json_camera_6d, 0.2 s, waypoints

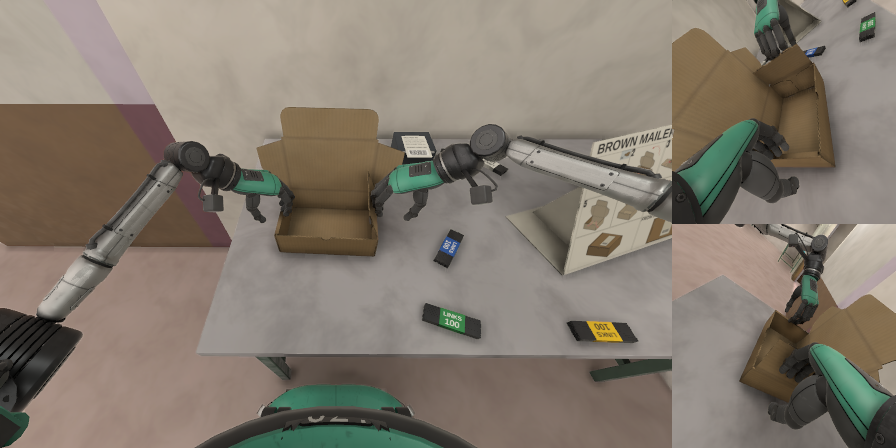R 130 -24 559, -11 60 79, -98 -21 3, 46, tips 15 16 124, 21 77 126, 4 77 125, -12 78 122, -28 80 109. L -148 -23 597, 2 60 80, -91 35 -23, 40, tips 14 -19 125, 21 -74 125, 4 -73 124, -12 -75 122, -28 -77 109. Base. Head 0 46. Camera 1318, 0 -63 -78
{"right": {"position": [0.130, -0.024, 0.559], "rotation": [-0.188, 0.767, -0.613, -0.976, -0.214, 0.032], "gripper": 0.046, "thumb": [0.015, 0.016, 0.124], "index": [0.021, 0.077, 0.126], "middle": [0.004, 0.077, 0.125], "ring": [-0.012, 0.078, 0.122], "little": [-0.028, 0.080, 0.109]}, "left": {"position": [-0.148, -0.023, 0.597], "rotation": [0.417, 0.725, -0.548, -0.909, 0.345, -0.234], "gripper": 0.040, "thumb": [0.014, -0.019, 0.125], "index": [0.021, -0.074, 0.125], "middle": [0.004, -0.073, 0.124], "ring": [-0.012, -0.075, 0.122], "little": [-0.028, -0.077, 0.109]}, "base": [0.000, 0.000, 0.000], "head": [0.000, 0.800]}

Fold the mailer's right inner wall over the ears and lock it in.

{"right": {"position": [0.092, -0.032, 0.575], "rotation": [-0.076, 0.777, -0.625, -0.995, -0.099, -0.003], "gripper": 0.046, "thumb": [0.015, 0.016, 0.125], "index": [0.020, 0.078, 0.125], "middle": [0.004, 0.079, 0.126], "ring": [-0.012, 0.078, 0.122], "little": [-0.028, 0.080, 0.109]}, "left": {"position": [-0.150, -0.014, 0.609], "rotation": [0.416, 0.712, -0.565, -0.909, 0.325, -0.260], "gripper": 0.049, "thumb": [0.015, -0.019, 0.125], "index": [0.021, -0.075, 0.125], "middle": [0.002, -0.092, 0.129], "ring": [-0.012, -0.075, 0.122], "little": [-0.028, -0.078, 0.109]}, "base": [0.000, 0.000, 0.001], "head": [0.000, 0.800]}
